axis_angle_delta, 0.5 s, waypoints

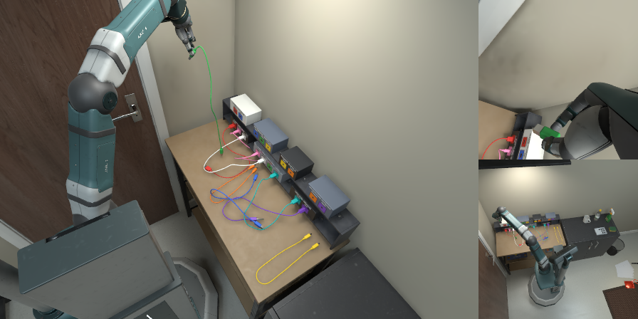R 415 -474 508, -23 -19 -95, 87 -49 -11, 3, tips 16 35 124, 16 60 125, 7 45 62. Base. Camera -439 -143 977, 55 -35 -76, -51 -86 3

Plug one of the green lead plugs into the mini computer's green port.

position: 5.6 7.8 -4.3; rotation: 0.81 0.05 0.59 6.4; gripper: 0.0; thumb: 0.1 0.9 -0.3; index: 0.1 -0.9 -0.3; middle: 0.0 0.0 0.0
base: 0.0 0.0 0.0
